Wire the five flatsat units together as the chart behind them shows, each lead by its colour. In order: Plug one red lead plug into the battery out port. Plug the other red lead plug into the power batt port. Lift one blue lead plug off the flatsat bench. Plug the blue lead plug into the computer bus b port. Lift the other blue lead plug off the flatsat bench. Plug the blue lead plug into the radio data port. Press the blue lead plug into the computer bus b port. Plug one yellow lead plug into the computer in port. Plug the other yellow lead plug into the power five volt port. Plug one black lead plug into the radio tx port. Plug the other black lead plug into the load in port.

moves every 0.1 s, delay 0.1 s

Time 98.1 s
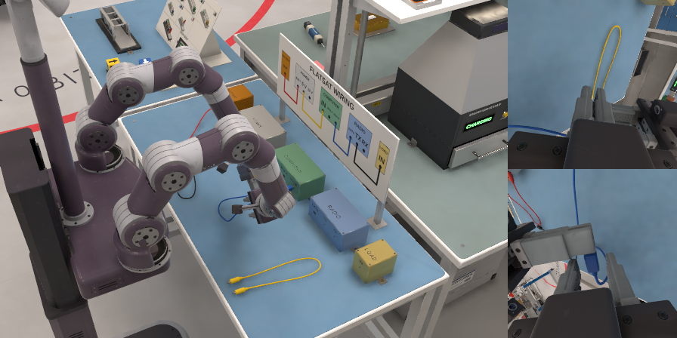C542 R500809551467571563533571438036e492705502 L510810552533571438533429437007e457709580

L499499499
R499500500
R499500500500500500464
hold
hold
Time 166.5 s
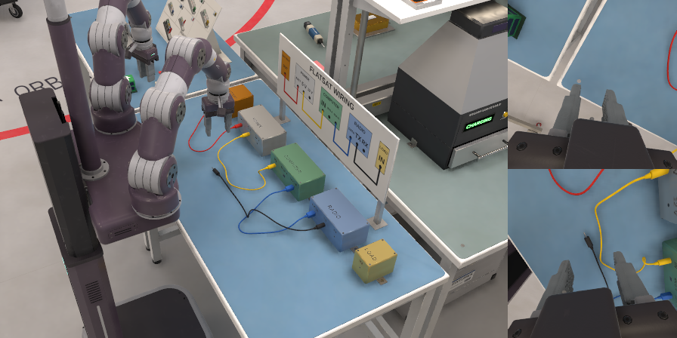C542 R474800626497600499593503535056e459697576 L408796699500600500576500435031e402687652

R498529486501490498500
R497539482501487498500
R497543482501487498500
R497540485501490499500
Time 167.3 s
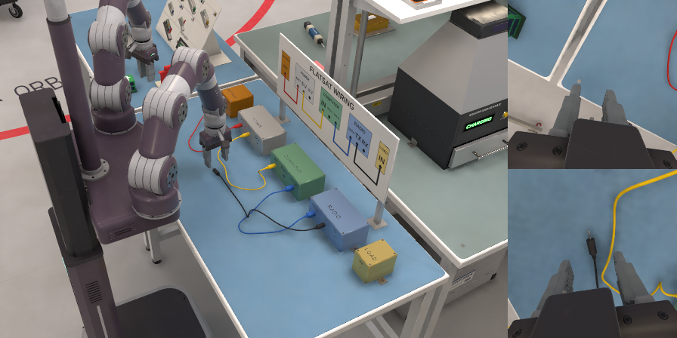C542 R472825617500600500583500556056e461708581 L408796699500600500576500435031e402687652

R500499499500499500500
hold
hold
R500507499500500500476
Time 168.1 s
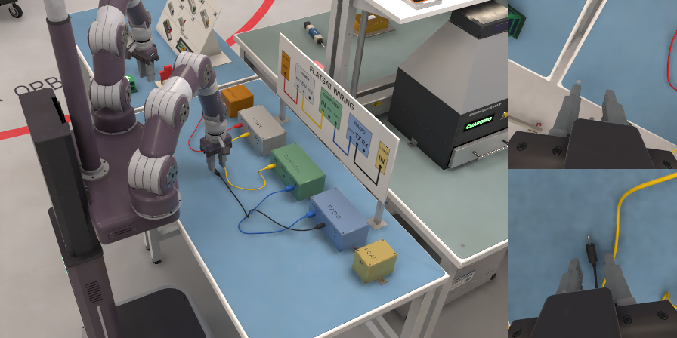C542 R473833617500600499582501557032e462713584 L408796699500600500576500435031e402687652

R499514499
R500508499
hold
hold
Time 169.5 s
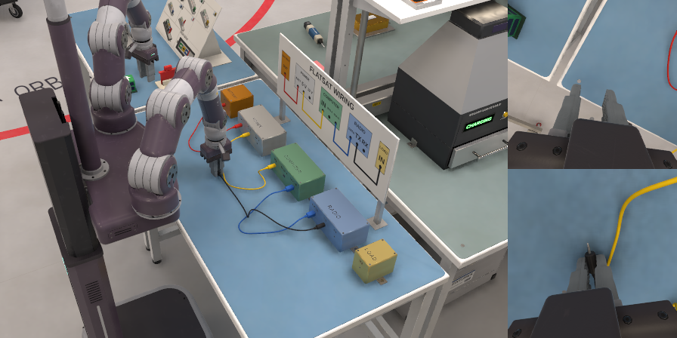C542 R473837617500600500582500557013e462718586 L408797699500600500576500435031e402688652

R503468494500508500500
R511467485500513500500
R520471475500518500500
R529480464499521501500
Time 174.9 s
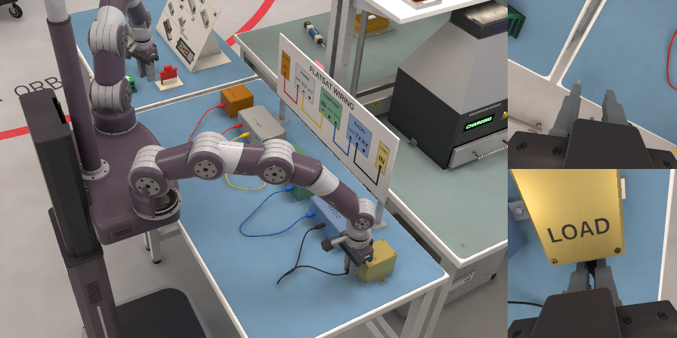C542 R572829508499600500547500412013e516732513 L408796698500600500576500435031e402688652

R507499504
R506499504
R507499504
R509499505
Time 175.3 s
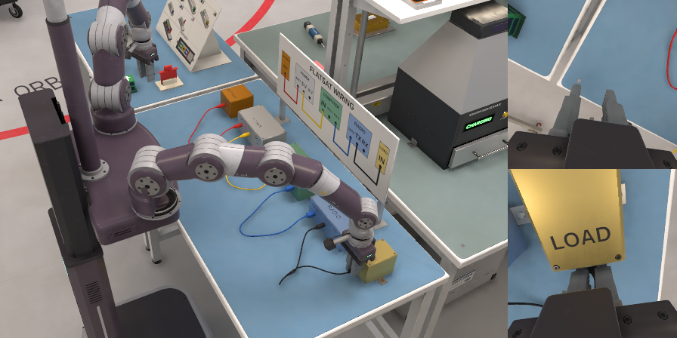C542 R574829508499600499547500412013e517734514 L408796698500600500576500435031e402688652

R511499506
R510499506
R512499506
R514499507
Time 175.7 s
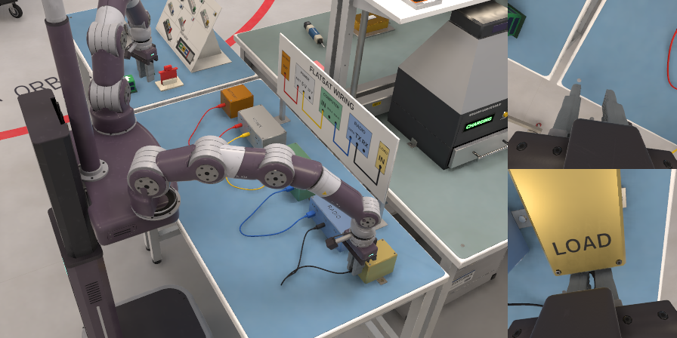C542 R575829509498600499547500412013e518736514 L407796698500600500576500435031e402688652

R515499508
R502501501500500500500
hold
hold
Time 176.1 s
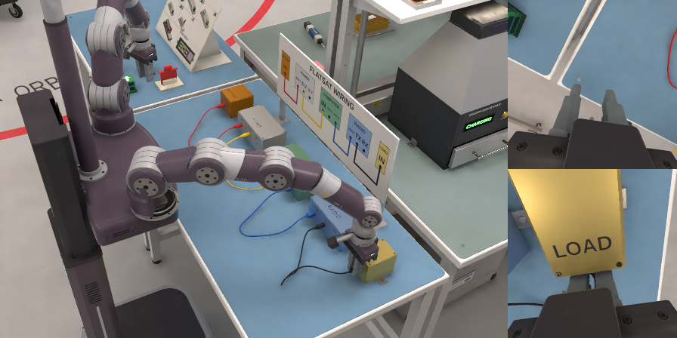C542 R575830509496600499547500412013e518738515 L407796698500600500576500435031e402688652

hold
hold
hold
hold
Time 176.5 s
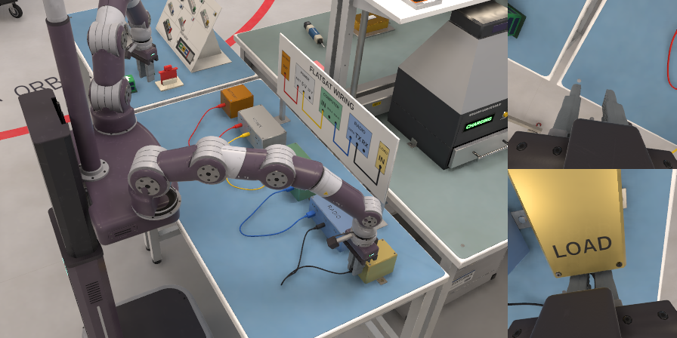C542 R575830509496600499547501411013e518737514 L408796698500600500576500435031e402688652

R501501501
R499501500
R498501500
R497501499
hold
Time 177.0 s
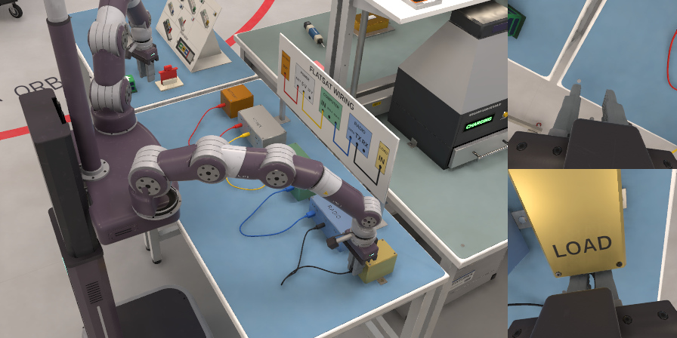C542 R575830509497600499547500412013e518736514 L408796698500600500576500435031e402688652

hold
R497500499500500501519
hold
R498500499
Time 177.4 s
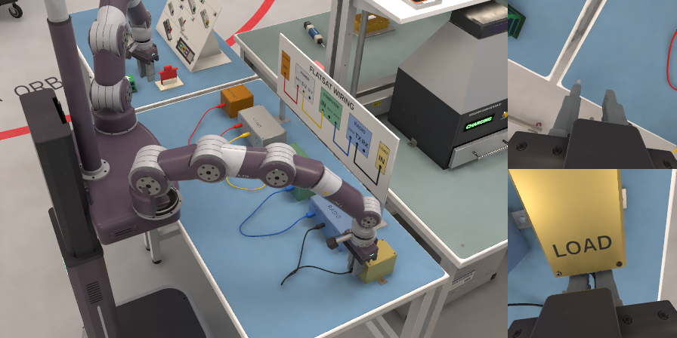C542 R575830509497600499547501412027e518736514 L408796698500600500576500435031e402688652

hold
hold
R499498500
hold
R497492498
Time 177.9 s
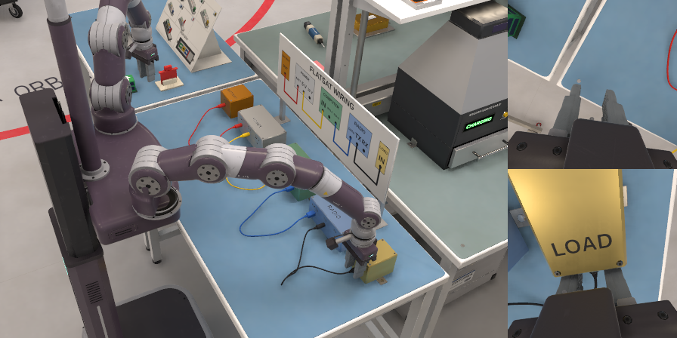C542 R574830509496600499547501412032e518736514 L408796698500600500576500435031e402688652

R494483497500500500503
R487474493
R479466488500500500513
R470462484
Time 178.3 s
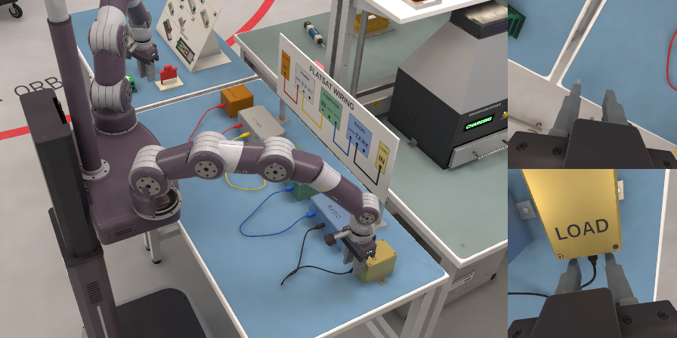C542 R572824508497600499547501412035e516728513 L408796698500600500576500435031e402688652

R463462481500500500520
R460463479
R461465479500500501507
R467471483
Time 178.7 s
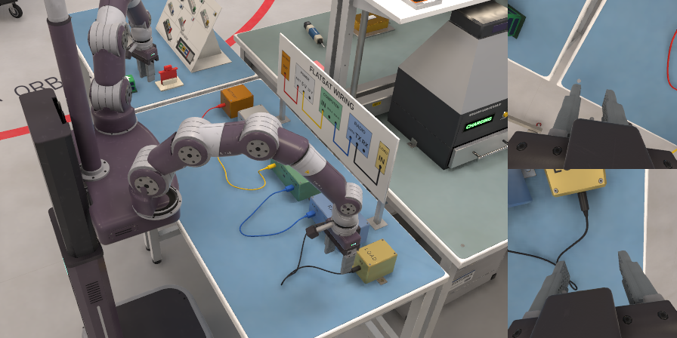C542 R558808500498600499547500412068e505708509 L408796698500600500576500435031e402688652

R477480488
R487489493
R495495497
hold
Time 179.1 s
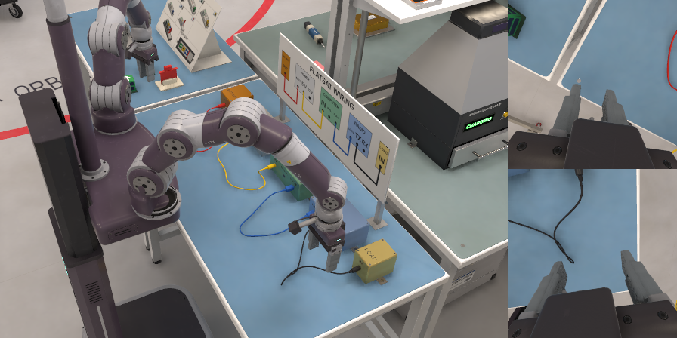C542 R548799495498600499547500412075e497698507 L408796698500600500576500435031e402688652

hold
hold
hold
R498499499
R498499498
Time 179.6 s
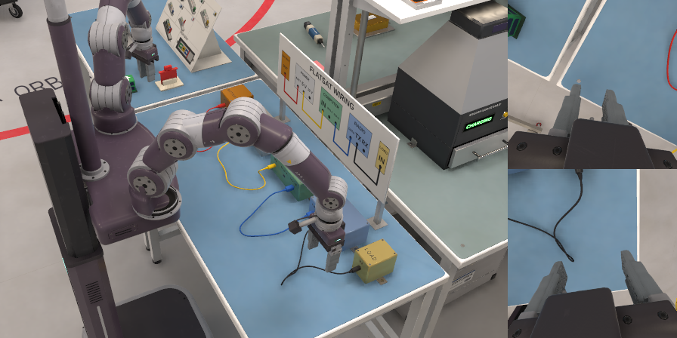C542 R548799495497600499547501412075e497698507 L408796698500600500576500435031e402688652

hold
hold
hold
hold
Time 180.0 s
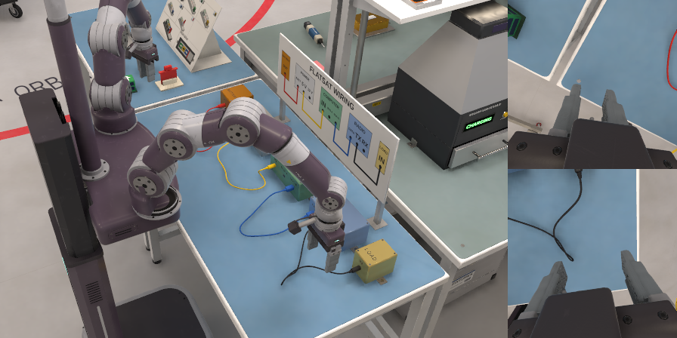C542 R547799494497600499547501412075e497698507 L408796698500600500576500435031e402688652

hold
hold
hold
hold
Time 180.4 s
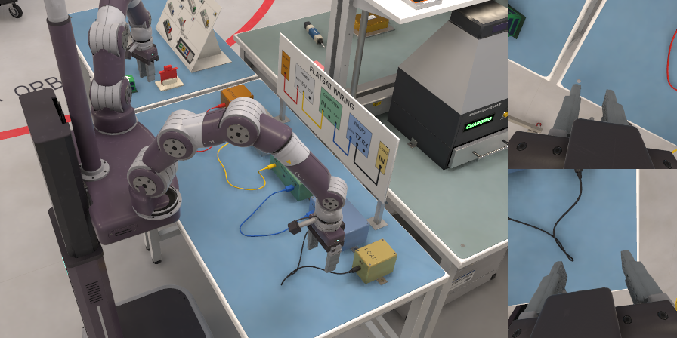C542 R547799494497600499547501412075e497698507 L408796698500600500576500435031e402688652

hold
hold
hold
hold
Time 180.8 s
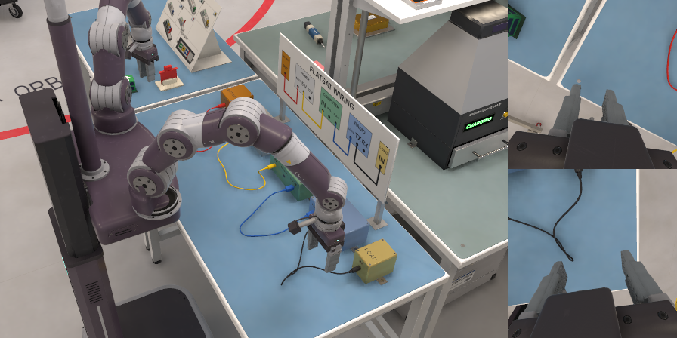C542 R547799494497600499547501412075e497698507 L408796698500600500576500435031e402688652

done
